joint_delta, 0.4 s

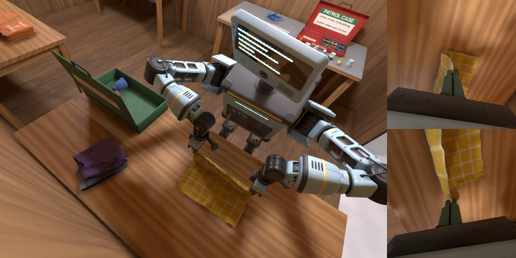R joints 136 35 -107 125 94 -76 -4, 410 -121 155, 10 1 -99, 99 2 10, 2. L joints 146 44 -119 128 -84 71 170, 414 190 154, 10 1 -99, 99 4 10, 2. Torso joints 407. Base. Camera 822 49 941, -53 -26 -81, -57 81 11

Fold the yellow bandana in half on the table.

R491498501473509499470498 L491499500482505498488498
